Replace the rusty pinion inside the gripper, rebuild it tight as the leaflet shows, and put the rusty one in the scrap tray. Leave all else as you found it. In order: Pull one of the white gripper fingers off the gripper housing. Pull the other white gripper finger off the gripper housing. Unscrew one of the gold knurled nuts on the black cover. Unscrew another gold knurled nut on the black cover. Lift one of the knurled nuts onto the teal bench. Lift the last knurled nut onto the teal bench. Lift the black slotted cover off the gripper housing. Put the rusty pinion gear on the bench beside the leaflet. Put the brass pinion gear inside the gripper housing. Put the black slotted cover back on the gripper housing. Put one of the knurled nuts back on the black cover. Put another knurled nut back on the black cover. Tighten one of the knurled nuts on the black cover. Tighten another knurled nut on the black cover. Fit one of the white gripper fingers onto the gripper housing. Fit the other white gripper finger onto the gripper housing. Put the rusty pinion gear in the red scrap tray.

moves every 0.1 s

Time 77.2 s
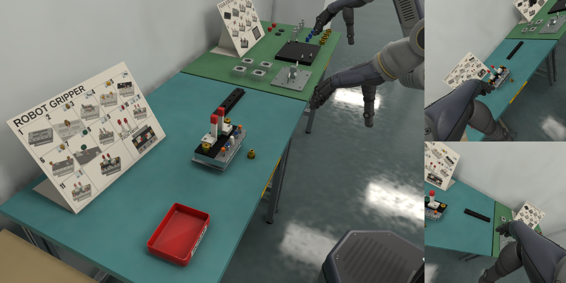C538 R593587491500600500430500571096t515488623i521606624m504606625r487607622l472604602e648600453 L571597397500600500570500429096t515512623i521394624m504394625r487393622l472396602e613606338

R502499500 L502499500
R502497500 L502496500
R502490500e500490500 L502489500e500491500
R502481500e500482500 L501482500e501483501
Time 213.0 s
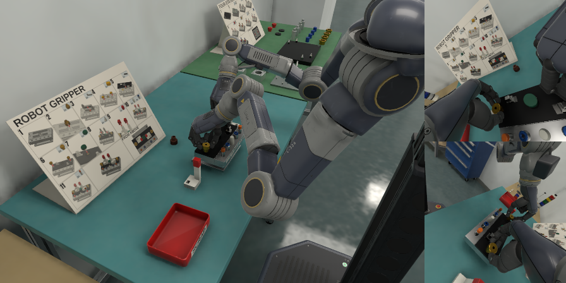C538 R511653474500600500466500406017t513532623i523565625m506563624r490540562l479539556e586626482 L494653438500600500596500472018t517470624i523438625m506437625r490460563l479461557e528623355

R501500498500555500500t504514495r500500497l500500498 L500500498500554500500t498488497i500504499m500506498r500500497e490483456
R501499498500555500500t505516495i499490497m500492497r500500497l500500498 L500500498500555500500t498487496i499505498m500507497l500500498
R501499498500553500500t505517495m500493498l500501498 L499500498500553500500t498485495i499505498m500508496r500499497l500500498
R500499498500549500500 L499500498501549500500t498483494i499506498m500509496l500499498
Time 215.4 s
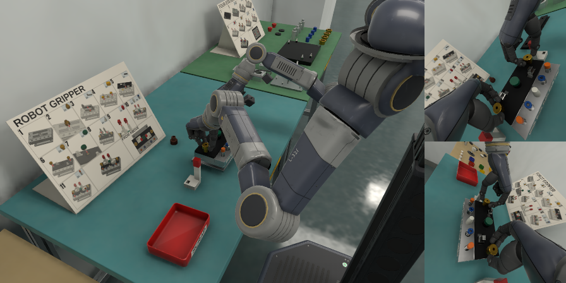C538 R511653473500600500420500440022t514527624i524565625m506564624r490542556l478542551e598632473 L493653438501600501566500425023t517473624i524436625m506434625r490458557l478459552e525618342

R500499501500445500500t499502500 L501501500499445500500e514520543
R500499501500446499500t501498501i499498501m500498501r500498510l501497509 L501501500499445501500t498501500i500501501m500503500r500501509l501502508
R501500500500451499500i499497501 L501501500499451501500t498498500i500499501m500501500e494502546
R501499500500459500500t502501500i499500500m500501500 L502500499499459500500t499492499i499502500m500503499r500500505l501501505
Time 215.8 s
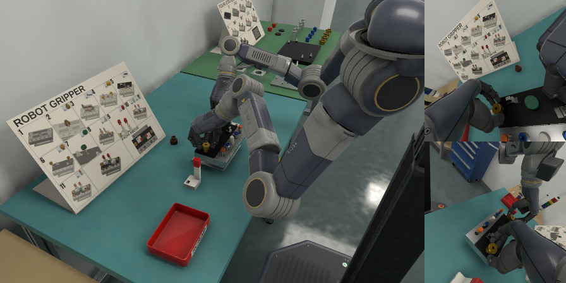C538 R511653474500600500488500401022t514527624i524566626m506563625r490540564l479539558e582622485 L493653438500600501600500494023t516473624i524436625m506435625r490460564l478461558e528624361

R501499500500475500500t501510498i499496498m500498498r500500501l500501501 L501499499498475500500t501483496i499506498m500506498r500499498l501499498
Rt502517495i499492497m500494497r500500497l501500497 L502500499499491500500t502480494i499509497m500508497r500500497
R502499499t502517495i499490497m500492497l501500497 L501499499499498500500i499507498m500508497r500500497
R502499499500500500500t502516495i499489497m500492497r500500497l501500497 Lt502482494i499507498m500509496r500500497l500500498
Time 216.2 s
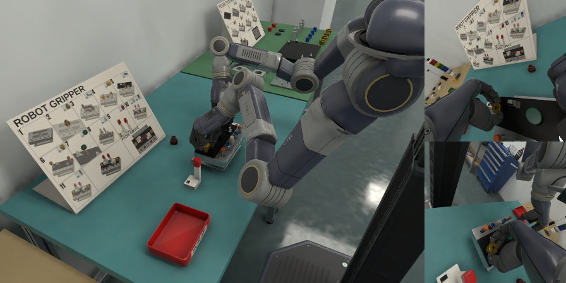C538 R511653474499600500510500400016t515532623i524566625m506562624r490540563l479539557e577619487 L494653438500600501599500517017t515469624i524438625m506436625r490459562l479460556e527624367

Rr500500497l501500497 Ll500500498
Lr500500497l500500498
R502499500500502499500t502516495r500500497l500500498 L501499499500502500500l500499498
R502499500500506499500r500501497l500500498 L501499499500506500500r500499497l500499498
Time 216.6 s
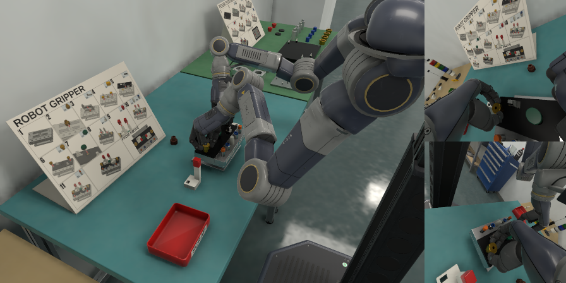C538 R511653474500600500509500400016t515532623i524565625m506562624r490540560l479539554e577619487 L494653438500600500599500516017t515469624i524438625m506436624r490459559l479460553e527624367

R502499499500521500500 L500500499500521500500
R502499499500538500500 L500500499500538500500e505501465
R502499499500549500500t504516495r500501498l500501499 L501499498500548500500t501481494m499508497r499499499l500499499
R502499499500554500500 L500500498500553500500e499491455
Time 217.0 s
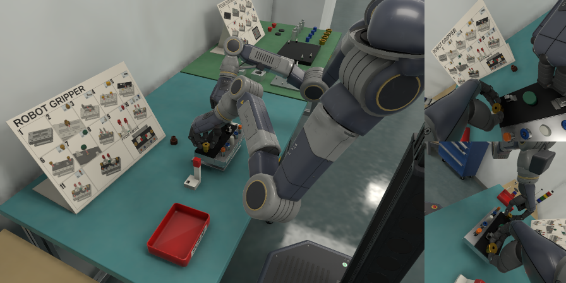C538 R511653474500600500461500408016t513532623i524564625m506562624r490541558l479539552e587626481 L494653438501600499594499467016t517470624i524439625m506437624r490458557l478459552e529624354

R502499498500555500500 L500500499501555500500
R501499498500555500500 L500500499501555500500e476471463
R501499498500552500500t505517494r499501499l500501499 L500500499501552500500
R500499498500548500500 L499500498501548500500
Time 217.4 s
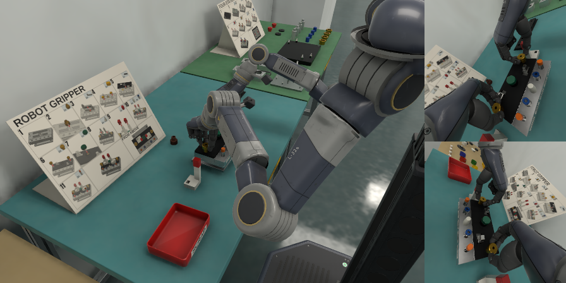C538 R512653474501600500406501465016t514532623i524564625m506562624r490542556l479540551e602633469 L494653438500600499541499409016t518469624i524439625m505438624r490458556l478458551e520613339

R500499498500546501500 L499500499501546499500t498482494r500499499
R500499497500546501500 L498500499500546499500
R499499497500547501500e500501488 L498500500500547500500
R499499498501550500500 L498500500501550500500t496483494
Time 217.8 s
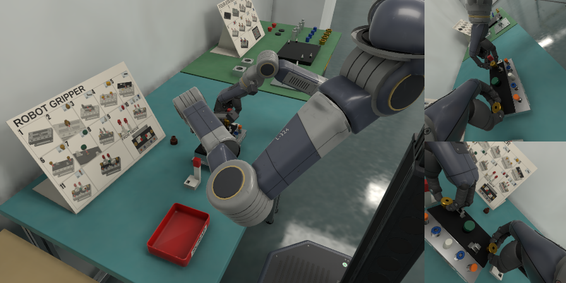C538 R512653474500600499406501534016t514531623i524564625m506561624r490542556l478541551e607634462 L494653438500600498472498404016t518469624i524438625m505437624r490457556l478458551e508601341

R498499497501552500500t506518494m499494498r500501500l500501500e478497495 L498500500501552499500
R498499498501548501500 L498500501501548499500
R498498498500539501500t505513496i499494498m500496498 L499499502501538499500t497488496i499506498m501506498
R498498499500520501500t501504499i500498499m501499499r500499500l500499500 L499499502501519500500t499497499i500502499m500502499
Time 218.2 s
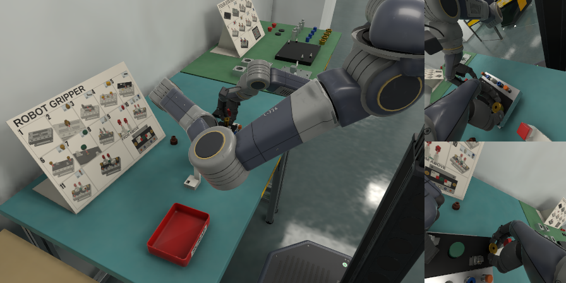C538 R512653473500600500449501586016t514531623i524564625m506561624r490543556l478542551e597633461 L493653437500600500418500443016t517468624i524438625m506437624r490457556l478458551e501595357

R498498499501499501500t500499500i500501500m501501500 L500499501500499500500t500501500i500499500m500499500
R498498499500477501500t500498500i500503500m500502500 L500499501500477500500t500502500i500498500m499498500
R499499499500460500500m500502500 L500500501500460501500t500502500e513513464
R500499499500452500500i500501500 L501500499500452501500
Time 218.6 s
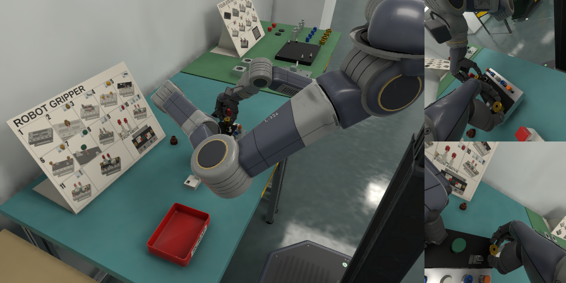C538 R511653473501600500427501568022t513528624i524566625m506564624r490542556l477541551e602634461 L493653438500600499437499422021t518471624i525434625m505434625r490457556l478458551e504598350

R501499500500449501500 L503500499500450500500e525520465
R501499501500450501500e509500509 L502499500501450500500e529525475
R501499502500452501500 L502499501501451500500i499502500
R501499502500452501500t500502499e489498518 L501499501500452500500
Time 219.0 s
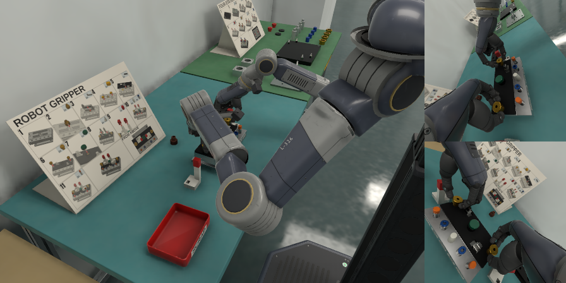C538 R511653473501600500400501500022t514527624i524566625m506564624r490542556l477541551e606634464 L493653437500600500507500400022t518471624i524435625m505434625r490457556l478458551e515608338

R501499501499452501500 L501499501500453500500e527529507
R501500502499451500500 L501500501500451501500
R500500501500448500500 L501500501499448501500t500499500i500499500m500501500
R500499501500446500500t500502500 L501500500499446500500e518522539
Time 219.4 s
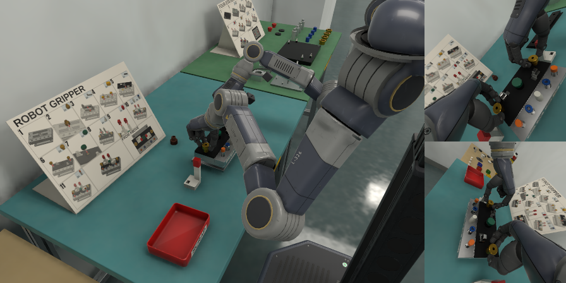C538 R511653474500600501427500431022t514528623i524566625m506564624r490542556l477541551e596631475 L493653438500600500573500432023t517473624i524435625m505434625r490457556l478458551e528621345

R501499501500445500500 L501500500499445500500
R501499500500448499500t501497501i500496500m500498501r500498510l501498509 L501501500499447500500t498500500i500501500m501501501r500503510l501503508e496504546
R500499500500454499500 L501501499499454500500t498495499i500502500m501501500
R501499500499468500500t501503500i499499500m500499500 L501500499499467501500t499489498i499505499m501504499r500501505l501501504
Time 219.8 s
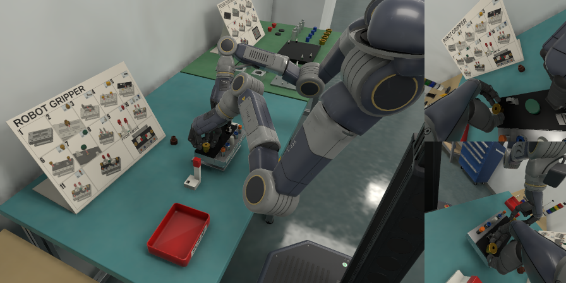C538 R511653474500600500496500400022t515527624i524565625m506563625r490540564l478539558e580621486 L493653438501600501600499502022t516473624i524436625m506436625r490460563l479461557e529625363

R502499500t501513497i499496498m500497498r500501499l501501499 L502500499498486501500t501482495i499508498m500507497r500499498l500499498
R502499499500508500500t502520495i498492497m500494497r500500497 L501500499498508500500t502481494r500500497l501500497
R502500499501529499500t502515495i499491497r500500497 L501500498499529500500t502481494i499508498m500509497r500500497l501500498e503501474
R502499499500544499500t503515495i499490497m500493497r500500497l501500498 L500500498499544500500r500500497l500499498
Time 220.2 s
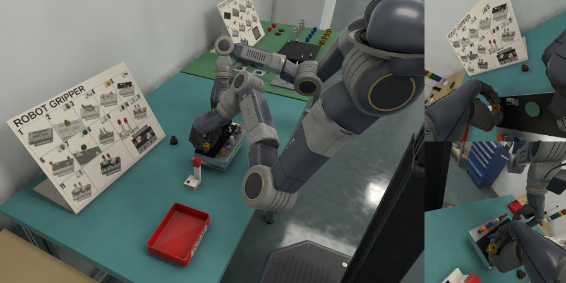C538 R511653474500600500488500401016t514532623i523565625m506562624r490540563l479540557e582622485 L494653438500600500600500495016t516469624i523439625m506437625r490459561l479461555e529625361

R502499499500552500500m499492497l501500498 L500500498499552500500l500500498e504497457
R502499498500555500500t504515495r500500497l500500498 L500500498500555500500i499506498r500499497l500500498
R501499498500555500500t504516495i499491498r500501497l500500498 L500500498500556500500t500481494l500499498e482478460
R501499498500554500500 L499500498500555500500
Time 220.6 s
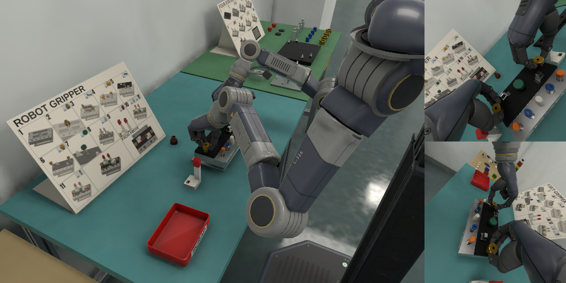C538 R511653474500600500420500439016t514532623i524564625m505561624r490540559l479540554e597632473 L494653438500600500566500425016t517470624i523440625m506437625r490459558l479460553e527620344

R501499498500552501500m500494498r500501497l500501498 L499501498500552500500r500499498l500499499
R500499498500549501500 L498501498500549500500
R500499498500548500500 L498501498500548499500
R500499498500548500500t505517495r500501499l500501499e504501487 L497501499500548499500
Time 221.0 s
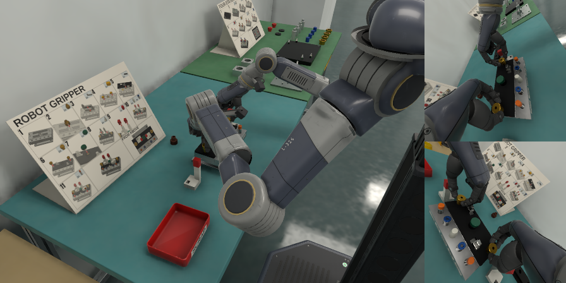C538 R512653474501600500401501510015t513532623i524564625m506561624r490541557l478541552e607634464 L494653438500600499497499400016t517469624i524439625m506437625r490458556l478459552e513606339

R499500498501551501500e494500488 L497500500500551500500t498482494r499499499l500499499
R499499497501553501500 L498500500501553500500
R498499498500550501500t506517495m500495498r499502499 L498500501501550499500
R498499499500543501500t505515496i498493498r500501499l500500499 L498500501501543499500t497485495i499506498m499507497
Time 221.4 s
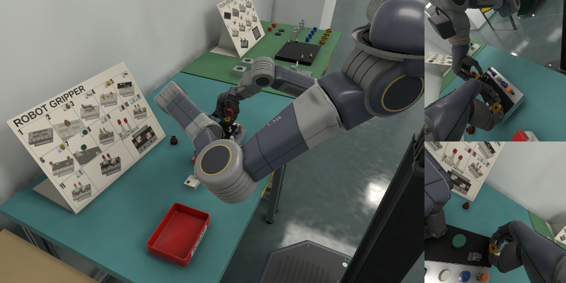C538 R512653474500600499435501576016t513531624i524563625m506561624r490542556l478542552e601634461 L494653437500600499429499429016t517469624i524439625m506437625r489457556l478458551e503598353

R498499499501526501500t502507498i499497499m500498499l500500499 L498499501501526500500t499494498i500503499m500503499
R498499499501506500500t500500499i500501500m500501500r500499501l500500501 L499499502501506500500t500501500i500499500m500499500
R498499499500483500500t501499500i501502500m500502500r500499501l500500501 L499500501500484500500t500502500i500499500m500499500
R499499499500464501500t501498500i501503500m500503500 L500500500500465500500t499503500i499498500m500498500e511511468
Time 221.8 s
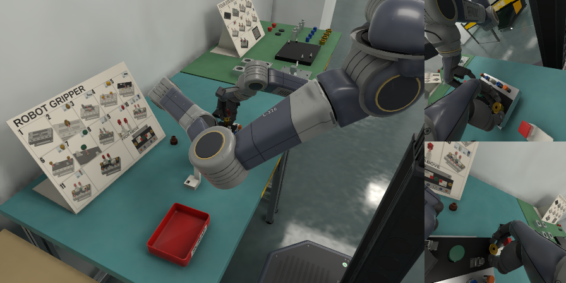C538 R512653473501600500444501583019t512529623i524564625m505563624r490542556l478542552e598633461 L493653438500600500422500438020t518471624i524436625m506435625r489457556l478458551e502598356

R500499499500453501500 L500500500500454501500
R501499500500450500500i500501500 L501499499500449501500
R502499501500451501500t500501500e511500506 L501499500501450500500m500499500
R502499502500453501500 L501499500501453500500
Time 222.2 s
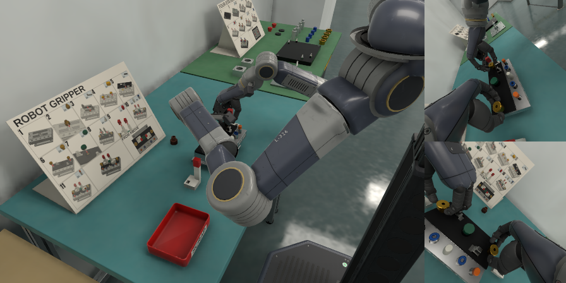C538 R511653473501600500403501524023t513527624i524567625m505564624r490542557l478542552e607635463 L493653437500600500483499401023t517473624i524434625m506434625r489457556l478458551e511604340

R501499502500454501500e492497515 L502499501500454500500
R500499501500454501500 L501499501500454500500i500501499
R501500502500454500500 L501499501500454500500
R501500501500451500500t500502499 L501500500500451500500i500499500r500500501l500500501
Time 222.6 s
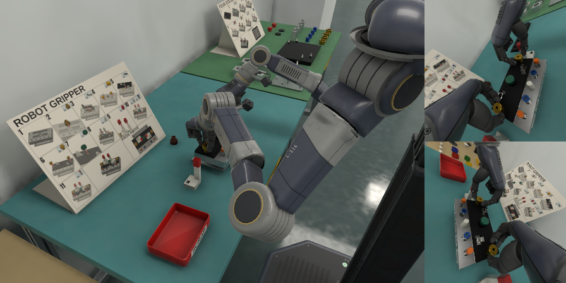C538 R511653473500600501410500456023t513527624i524566625m505564624r490542557l478542552e601633470 L493653438501600500550500413023t517473624i524436624m506433625r489457556l478458551e521614339

R501499501499447500500 L501500500499447501500
R501499501499445499500 L501500500499445500500t500499500e513521543
R500499501500446499500t501498500i499498500m501499501r500498509l501498508 L501501500499445500500t498498500i500501500m500503500r501503510l501503508
R500500500500451500500t501498501i499496500m501497501 L500501499499450501500t498496500i500503500m500505500e495502546
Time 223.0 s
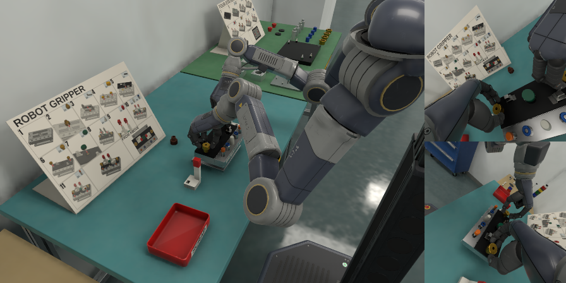C538 R511653474500600500471500404022t514528623i524566625m506564624r490541559l478541553e585625483 L493653438501600501597500477024t517473624i523435625m506434625r490458559l478459553e528624356

R501499500500459500500t501497501 L501501499499458500500t498501500
R502499500500475500500t501502500i500499500m500500499 L501500499499475500500t500498500i500499501m500501500
R502499500t501510498i499496499m500498498r500501499l501500498 L502500499498491500500t502489497i500502499m500503498r500499498l501500499
Rt502517496i499493498m500495497r500500497 Lt502482495i499505498m500506497r500500497l501500497
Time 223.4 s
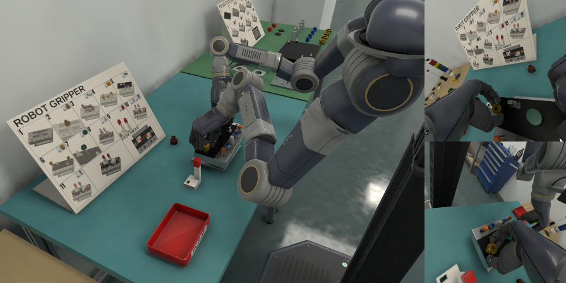C538 R511653474500600500510500401020t515529623i524566626m506563624r490540565l479539559e577619487 L493653438500600501599500517021t515472624i523436625m506437625r491460566l479461559e527623367

Rt502517495i499491497m500493497r500500497l501500497 Lt502481494i499507497m500508496
Rt502516495i499490497m499491497r500500497l501500497 Lt501485496i499505499m499508497r500500497l501500497
R501499500500502500500i499489497r500500497 L501499499500502500500t500489497i500503499m499507497r500500497
R502499500500506500500r500500497l500500498 L501499499500506500500l500500498
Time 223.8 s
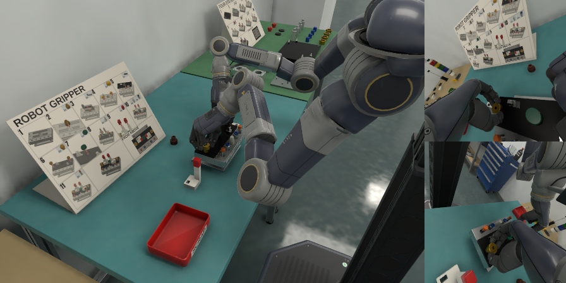C538 R511653474500600500509500400016t515532623i524565625m506561624r490540561l479540555e577619487 L493653438500600500599500516017t516470624i523438624m506437625r491460562l479461555e527623367

R502499500501521500500m500493497r500500497l500500498 L500500498500521500500r499500497l500500498
R502500499501538499500i498490497l500500498 L500500498500538500500t500486496i499504499m500508497l500500498e504501465
R502500499500549500500 L501499498500548500500t500484495i499504499r500499497l500499498
R502500499500553500500t504516495r500501498l500501498 L500499498500553500500t499482494i499505499m500508497r500499498l500499498e498491455
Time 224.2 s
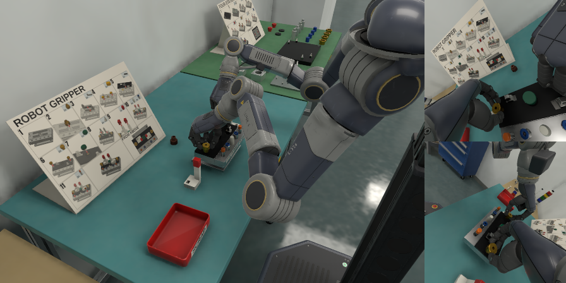C538 R511653474500600500461500408015t513532623i524564625m506561624r491540559l479540553e588626482 L494653438500600499594499467017t517470624i523439624m506437624r490460559l479460553e529624354

R501500499500555500500 L500500499500555500500r500499498
R501500499500555500500 L500500498501555500500m500509497r500499499l500499499e476471463
R501499498500552500500t505516495r499501499l500501499 L499500498501552500500
R501499498500549501500 L499500499501548500500
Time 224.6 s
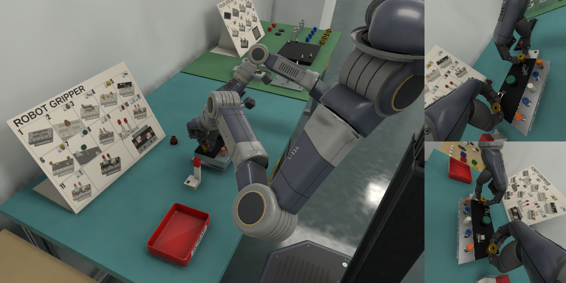C538 R512653474501600500406501465016t513531623i524564625m506561624r490541557l479541552e602633469 L494653438500600499541499409016t517469624i523439624m506437625r490459557l478459551e520613339

R500500498500547501500 L498500499500546499500t498483495r499499499l500499499
R500499498500546501500m500494498r500502499 L498500499500545499500
R499499498500547501500e501500488 L497500499501546500500
R499500498500550500500 L497500500501550500500
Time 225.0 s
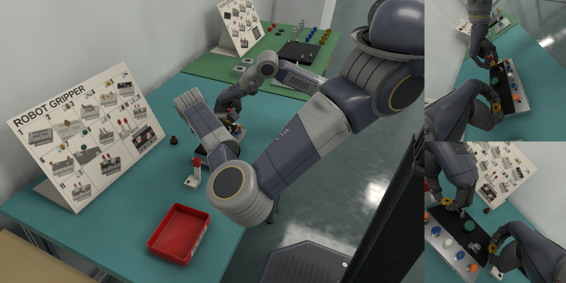C538 R512653474500600500406501534016t514531623i524564625m506560624r490543556l478541551e607634463 L494653437500600499473499404016t517469624i524438625m506437625r490458556l478458551e509601341

R499500497500552500500e478497495 L498500501501552499500
R498499498501548501500 L498500501501548499500t497484495i499507498m500510496r500499500
R498499498501539501500t504512496i499494498m500496498 L499499502501539500500t497489496i499505498m500507497
Rt502504499i500498499m500499499 L499499502500520500500t499497499i500502499m500502499r500499500
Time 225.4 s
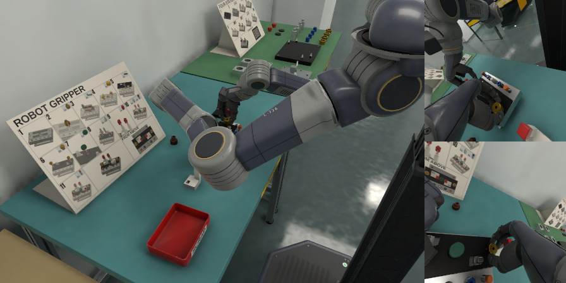C538 R512653474500600500449500586016t513531623i524563625m506560624r490543556l478541551e597633461 L493653437500600500417500444017t517469624i524438625m506437625r490457556l478458551e501595357

R498499499500499501500t501499500i500501500m500501500 L499500501500499500500t500501500i500499500m500499500r500501500
R499499499500477500500t501498500i500503500m500502500 L500500501500477500500t500502500i500498500m500498500r500501500
R499499499500460500500i500503500m500502500 L500500500500460500500t500502500i499498500m500498500e513512464
R500499499500452501500m500501500 L501500499500451500500
